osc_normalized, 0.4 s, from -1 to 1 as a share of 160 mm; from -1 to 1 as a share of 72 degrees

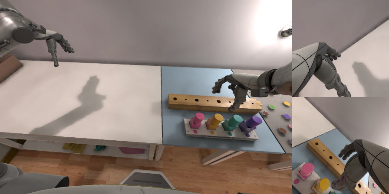R 434 -276 188, 0 0 -100, 98 22 0, 74, tips 11 6 134, 25 96 135, 7 96 135, -11 44 71. L 608 440 235, 0 0 -100, -100 0 0, 104, tips 9 10 133, 25 -112 135, 6 -113 135, -11 -113 131. Base. Camera 130 6 540, 64 5 -77, 7 -100 0

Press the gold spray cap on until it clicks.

[-0.002, -0.005, 0.005, 0.000, 0.000, 0.000, -0.44, 0.000, 0.000, 0.000, 0.000, 0.000, 0.000, 0.000, 0.000, 0.000, 0.000, 0.000, 0.000, 0.000, 0.000, 0.000, 0.000, 0.000, 0.000, -1.00, 0.000, 0.000, 0.000, 0.000, 0.000, 0.000, 0.000, 0.000, 0.000, 0.000, 0.000, 0.000, 0.000, 0.000, 0.000]
